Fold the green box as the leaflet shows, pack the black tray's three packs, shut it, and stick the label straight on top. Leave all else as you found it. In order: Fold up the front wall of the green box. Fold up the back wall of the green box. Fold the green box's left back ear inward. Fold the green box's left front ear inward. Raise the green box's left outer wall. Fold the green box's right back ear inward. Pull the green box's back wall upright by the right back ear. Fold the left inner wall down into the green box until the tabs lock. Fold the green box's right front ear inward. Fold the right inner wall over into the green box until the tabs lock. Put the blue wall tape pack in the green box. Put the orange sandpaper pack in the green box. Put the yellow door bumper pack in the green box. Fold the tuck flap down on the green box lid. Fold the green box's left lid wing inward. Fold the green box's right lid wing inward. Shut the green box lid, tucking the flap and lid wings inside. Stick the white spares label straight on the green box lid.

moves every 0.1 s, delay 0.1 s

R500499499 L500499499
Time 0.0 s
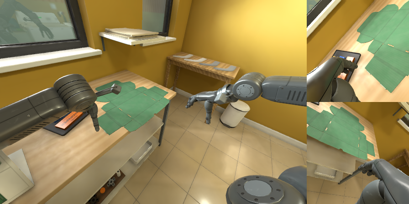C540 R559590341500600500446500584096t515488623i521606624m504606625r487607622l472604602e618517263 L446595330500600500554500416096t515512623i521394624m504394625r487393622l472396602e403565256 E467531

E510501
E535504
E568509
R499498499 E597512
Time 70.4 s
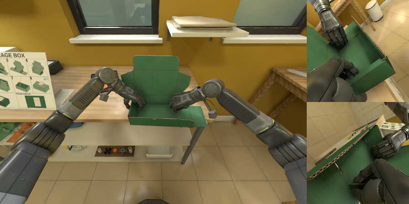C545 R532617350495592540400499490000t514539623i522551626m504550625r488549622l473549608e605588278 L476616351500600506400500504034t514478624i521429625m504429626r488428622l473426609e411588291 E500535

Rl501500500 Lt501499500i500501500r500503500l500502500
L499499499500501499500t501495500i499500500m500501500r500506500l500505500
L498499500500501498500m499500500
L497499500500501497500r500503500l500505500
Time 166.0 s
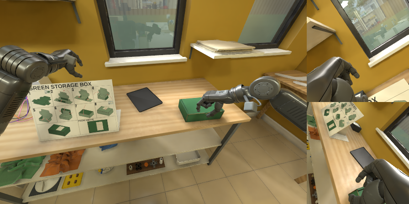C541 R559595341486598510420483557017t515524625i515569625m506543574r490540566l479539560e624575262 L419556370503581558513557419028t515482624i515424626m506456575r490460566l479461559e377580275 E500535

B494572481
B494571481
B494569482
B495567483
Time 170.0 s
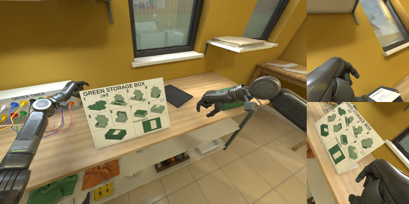C541 R559595341486599510420483557017t515524625i515569625m506543574r490540566l479539560e627575263 L400601397540558571496579439028t515482624i515424626m506456575r490460566l479461559e396605276 E500535

L508526520502499500500
L509523515502498501500
L510520508502498501500
L511517501502497501500
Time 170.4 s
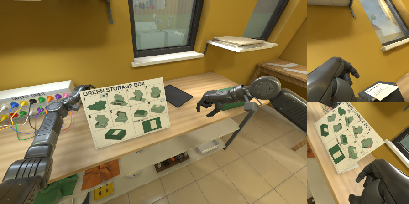C541 R559595341486599510420483557017t515524625i515569625m506543574r490540566l479539560e627574263 L404612405539556573496580441028t515482624i515424626m506456575r490460566l479461559e406606282 E500535

L512517497502497501500
L513517497502497501500
L513516498502497501500
L512515497501497501500
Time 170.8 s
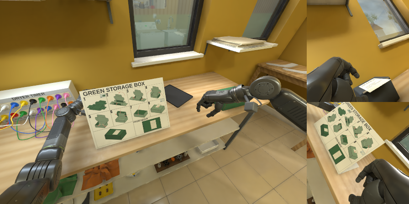C541 R559595341486598510420483557017t515524625i515569625m506543574r490540566l479539560e627574263 L408618405536554576498582443028t515482624i515424626m506456575r490460566l479461559e409611281 E500535

L510512497501497501500
L507509498
L504504499501499500500
hold
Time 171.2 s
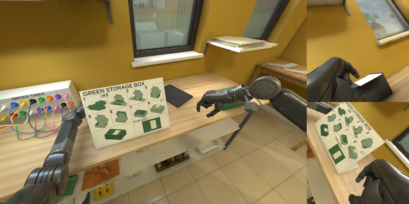C541 R559595341486598510420483557017t515524625i515569625m506543574r490540566l479539560e627574263 L412623404532554578499583444028t515482624i515424626m506456575r490460566l479461559e413615279 E500535

hold
hold
L504499505t500496500i500505500
L508499511t500495500
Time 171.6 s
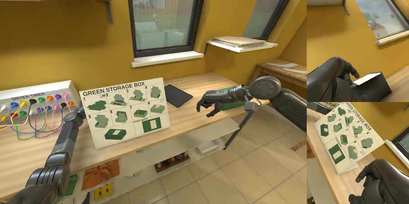C541 R559595341486598510420483557017t515524625i515569625m506543574r490540566l479539560e627575263 L413624405532553578499583444027t515482624i515425626m506456575r490460566l479461559e415615280 E500535

L509498515i500505500
L507498513t500496500i500506500
L505498511t500496500
L503499509i500506500
